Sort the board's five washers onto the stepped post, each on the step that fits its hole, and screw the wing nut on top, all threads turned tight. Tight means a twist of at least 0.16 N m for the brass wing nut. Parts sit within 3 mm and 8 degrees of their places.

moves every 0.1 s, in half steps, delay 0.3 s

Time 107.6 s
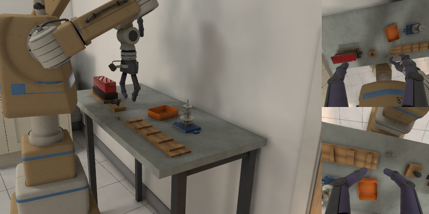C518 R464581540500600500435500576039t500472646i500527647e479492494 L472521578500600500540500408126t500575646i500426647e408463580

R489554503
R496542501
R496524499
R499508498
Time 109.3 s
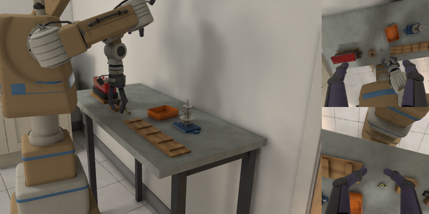C518 R455595544500600500433500575039t500472646i500527647e478502502 L472521578500600500540500408126t500575646i500426647e408463580

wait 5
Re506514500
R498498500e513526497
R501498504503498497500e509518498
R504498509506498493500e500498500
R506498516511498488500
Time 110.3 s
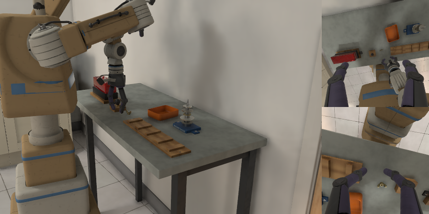C518 R455595545500600500433500575039t500472646i500527647e479504502 L472521578500600500540500408126t500575646i500426647e408463580

R509498521517498484500
R514498526520496480500
R515500531522496477500
R514500533523496475500
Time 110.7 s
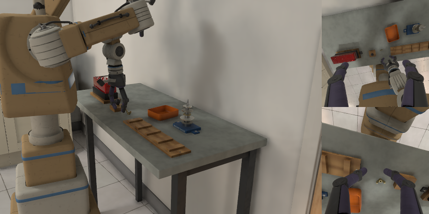C518 R457595548508599508432499573039t500472646i500527647e478504502 L472521578500600500540500408126t500575646i500426647e408463580

R514498533522496477500
R513498528520496478500
R511498523520496480500
R508498518514498485500
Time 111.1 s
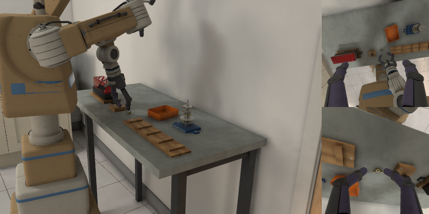C518 R461595556524594525430500571039t500472646i500527647e475504505 L472521578500600500540500408126t500575646i500426647e408463580

R505498512509498490500
R502498507505498495500
hold
hold
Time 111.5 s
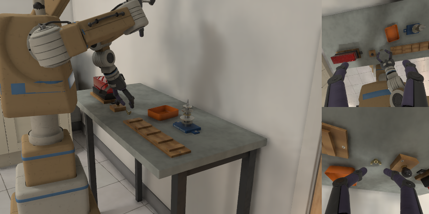C518 R464595561534587535428500570039t500472646i500527647e473504508 L472521578500600500540500408126t500575646i500426647e408463580

hold
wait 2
R499508498
R499520498500502498500
R499522498
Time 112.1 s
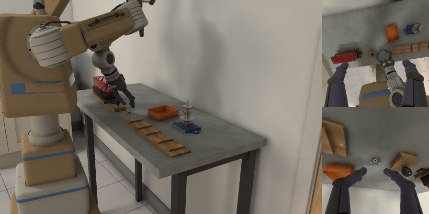C518 R464595561534587536428500569039t500472646i500527647e473505508 L472521578500600500540500408126t500575646i500426647e408463580

R498520500
R499520498e511530497
R499516498e514532493
R499508498
